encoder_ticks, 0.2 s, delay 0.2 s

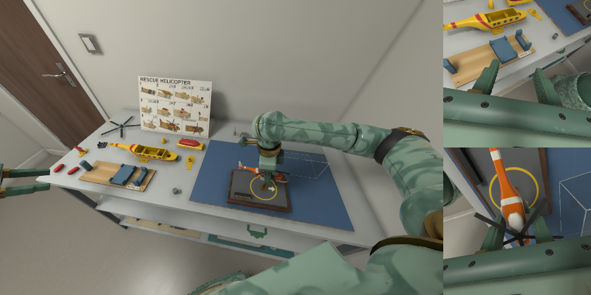R joints 67 57 -72 121 121 -129 -127, 374 -282 925, -12 -16 -98, 82 -58 -1, 40. L joints 48 57 -27 65 144 -99 132, 542 401 990, 28 -77 -58, -94 -35 0, 56. Torso joints 338. Base. Head -19 46. Camera 142 -26 1375, 66 -23 -72, -32 -95 0
2808,2697,1232,3423,3425,577,604,40,2591,2699,1739,2787,3689,916,3555,56,338,0,0,2048,1833,2570

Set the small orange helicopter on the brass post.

2785,2704,1242,3443,3398,575,540,30,2591,2699,1739,2788,3689,917,3555,56,338,0,0,2048,1834,2570
